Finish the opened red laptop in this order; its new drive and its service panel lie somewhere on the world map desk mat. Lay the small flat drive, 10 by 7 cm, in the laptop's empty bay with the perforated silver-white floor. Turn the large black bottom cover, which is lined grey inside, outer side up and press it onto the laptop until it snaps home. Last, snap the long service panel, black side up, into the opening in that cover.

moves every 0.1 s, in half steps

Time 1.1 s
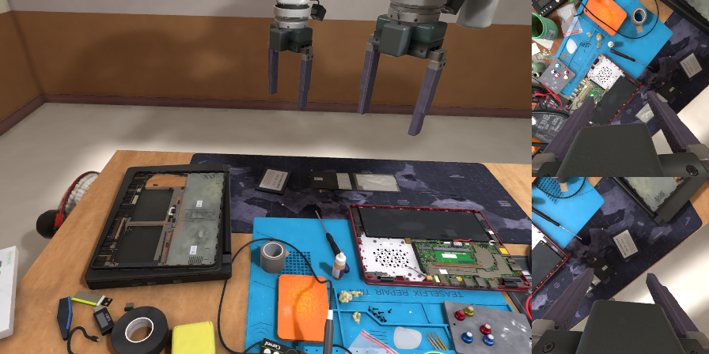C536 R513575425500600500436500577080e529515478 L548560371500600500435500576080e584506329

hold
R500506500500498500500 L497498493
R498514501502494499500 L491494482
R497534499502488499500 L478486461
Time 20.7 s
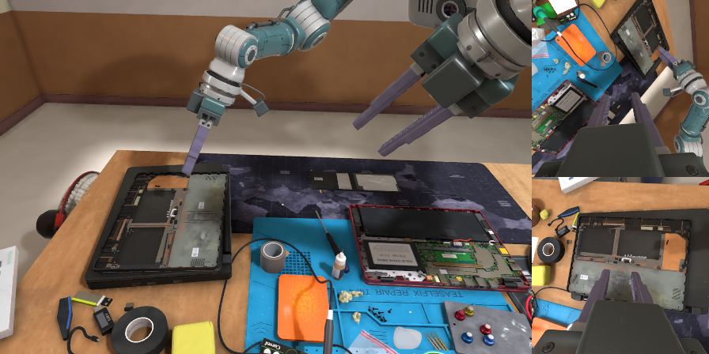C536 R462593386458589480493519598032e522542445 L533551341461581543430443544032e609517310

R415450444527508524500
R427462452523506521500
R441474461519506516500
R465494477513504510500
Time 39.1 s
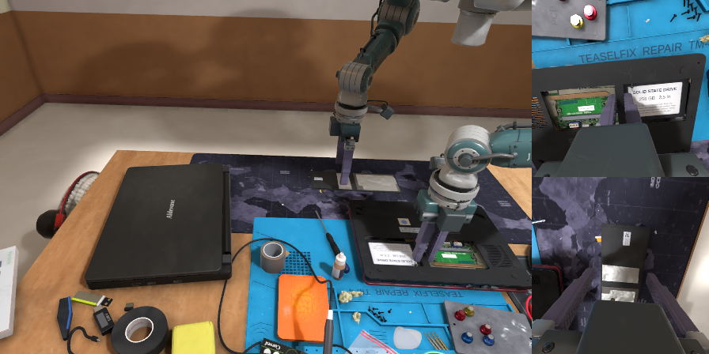C536 R549623426502600500505500600080e577539468 L576625360499600500400499504011e621542337

L502500499499500498510
L502498499499500498508
hold
hold
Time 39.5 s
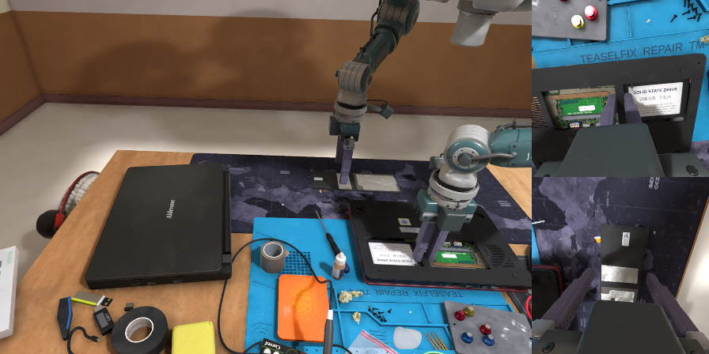C536 R549622427502600500505500600080e577540468 L576625360500600500400500504015e621542337

hold
hold
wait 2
L500498500
L500496500500500500481
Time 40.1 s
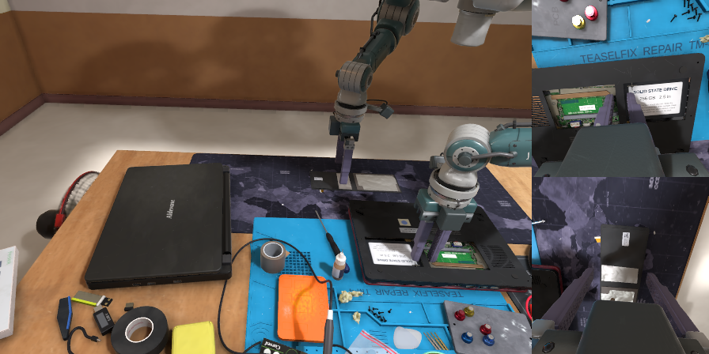C536 R549622427502600500505500600080e577540468 L576625360500600500400500504019e621542337

hold
hold
hold
hold
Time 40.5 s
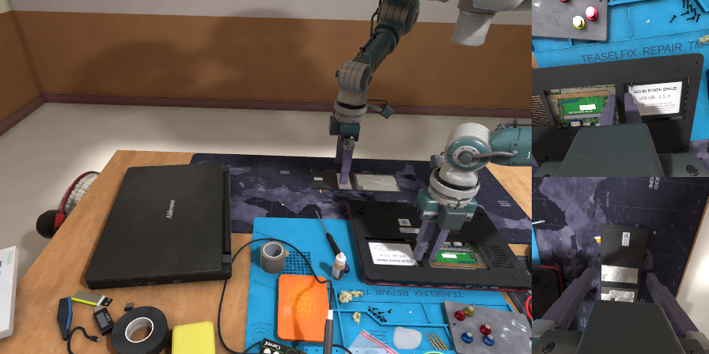C536 R549622427502600500505500600080e577540468 L576624360500600500400500504012e621542337

hold
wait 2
L500498500
L500496500
hold
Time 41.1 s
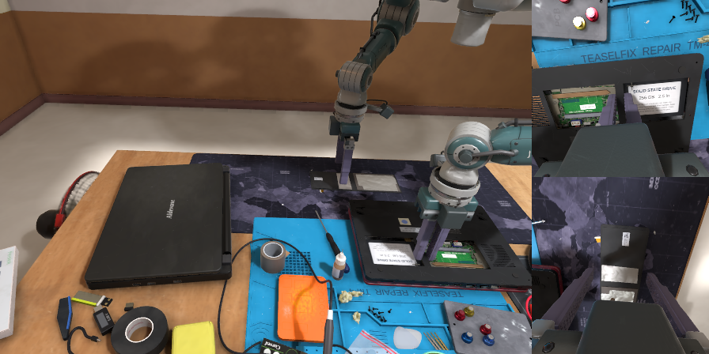C536 R549622427502600500505500600080e577539468 L576624360500600500400500504012e621542337

hold
hold
L500492500
L500486500
L500480500
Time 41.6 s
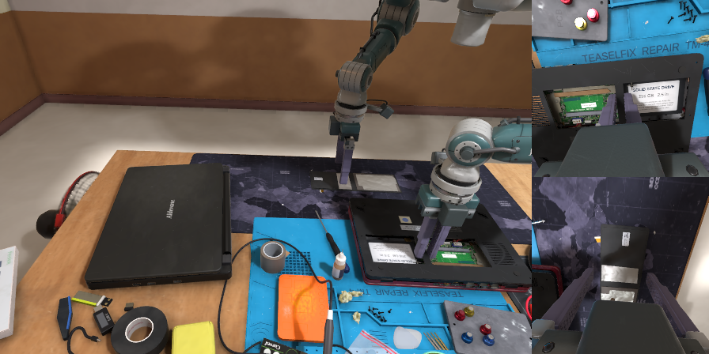C536 R549622427502600500505500600080e577540468 L576622360500600500400500504011e622541336

L500478500
L500484500
hold
hold
L500508500
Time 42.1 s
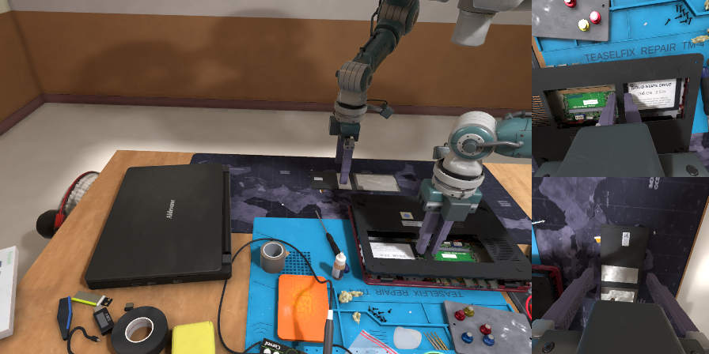C536 R549622427502600500505500600080e577540468 L576620360500600500400500504011e622541336

L500516500
L500520500
L500516500
L500512500
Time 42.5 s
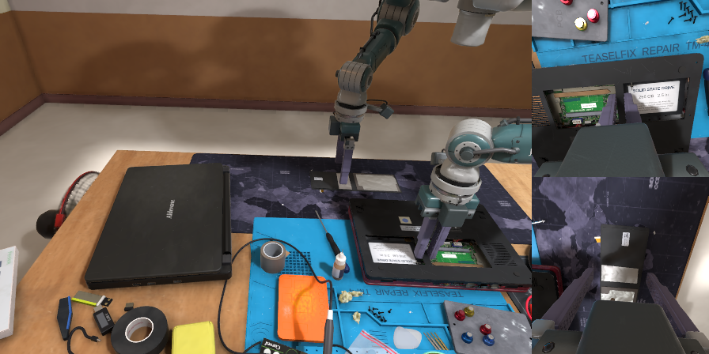C536 R549622427502600500505500600080e577540468 L576623360500600500400500504011e622542337

L501508502
L500504500
L500502500
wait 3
L500502500500500500510
L500502500500500500508
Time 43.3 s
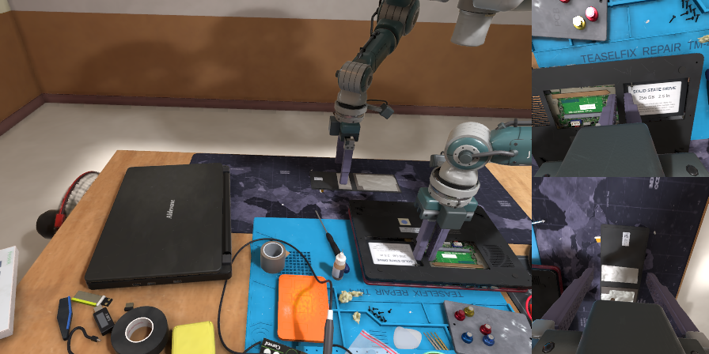C536 R549623427502600500505500600080e577540468 L576624360500600500400500504011e621542337

hold
hold
hold
hold
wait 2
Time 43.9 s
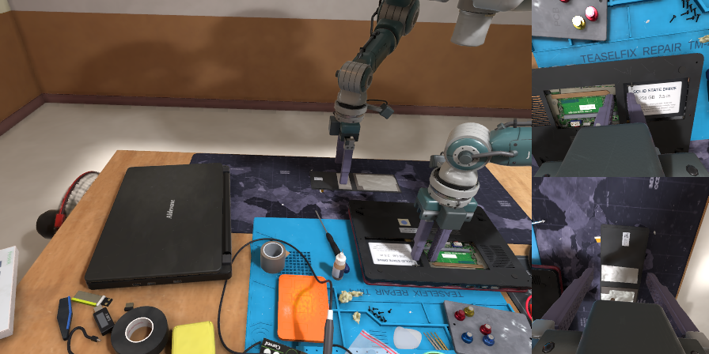C536 R549622427502600500505500600080e577540468 L576624360500600500400500504019e621542337

L501492502
L504482509
L511480532
L519486553
